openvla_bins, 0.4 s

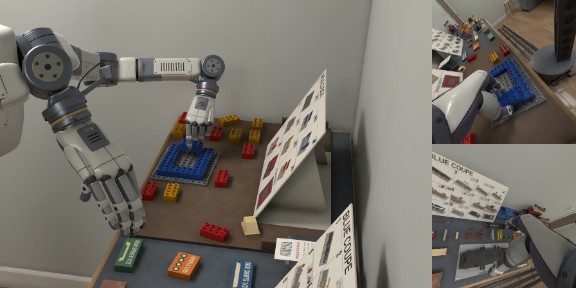R -159 97 943, -3 89 45, 77 31 -55, 96, tips 15 -12 123, 21 106 124, 4 106 125, -13 107 122, -28 104 102. L -71 -5 1822, -12 88 46, 20 -43 88, 16, tips 15 -25 124, 15 -67 125, 7 -45 63, -10 -43 56, -22 -42 51. Base. Camera 1742, 2 -89 -45

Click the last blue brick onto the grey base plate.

128 128 128 128 128 128 255 128 128 128 128 128 128 128 128 128 128 128 128 128 128 128 130 129 128 125 134 120 1 128 123 127 129 133 127 128 128 127 128 128 128 128 128 128 128 128 128
